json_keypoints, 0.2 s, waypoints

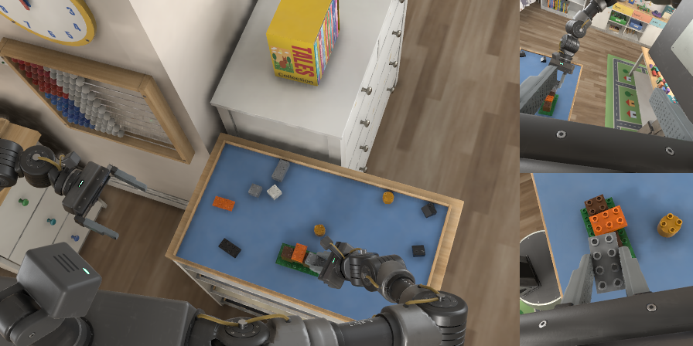R 397 -319 96, 22 60 -77, 94 -34 0, 31. L 347 56 528, -27 -92 -28, -96 24 11, 110. Camera -5 -452 1615, 38 20 -90, 16 -98 -15
{"right": {"points": [370.7, -391.4, 187.8, 373.7, -310.3, 95.9, 421.2, -327.7, 96.0]}, "left": {"points": [379.2, 166.8, 561.7, 284.5, 72.2, 534.9, 409.7, 40.4, 520.2]}}

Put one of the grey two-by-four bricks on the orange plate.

{"right": {"points": [395.9, -379.7, 187.8, 400.7, -302.8, 95.3, 420.3, -306.6, 95.3]}, "left": {"points": [378.9, 167.3, 561.9, 284.2, 72.7, 535.0, 409.4, 40.9, 520.4]}}
